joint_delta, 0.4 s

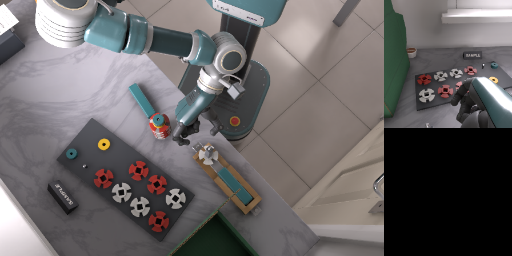R joints 114 14 -109 135 -120 95 0, 426 56 131, 40 41 -82, 70 -72 -2, 33, tips 15 14 110, 15 80 111, 6 44 73, -9 40 64, -22 40 58. Torso joints 635. Camera 609 119 981, -23 -11 -97, -40 92 -1

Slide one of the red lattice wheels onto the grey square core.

R515628448457386297291501t500500500i500500500m500500500r500500502l501500501
